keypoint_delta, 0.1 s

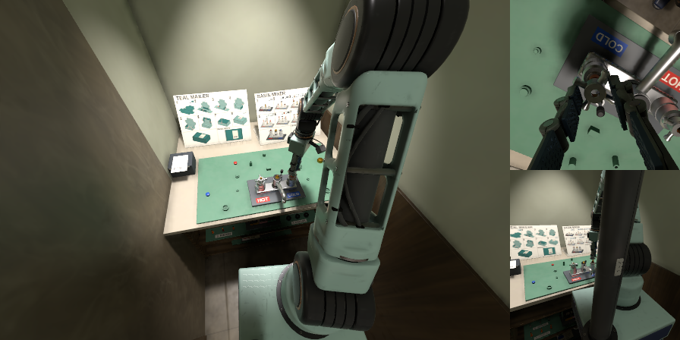R 174 557 497, 0 100 0, -56 0 -83, 36. Base. Camera 712, 0 75 66, 100 0 0

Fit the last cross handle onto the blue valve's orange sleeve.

R500505500494499491506499509
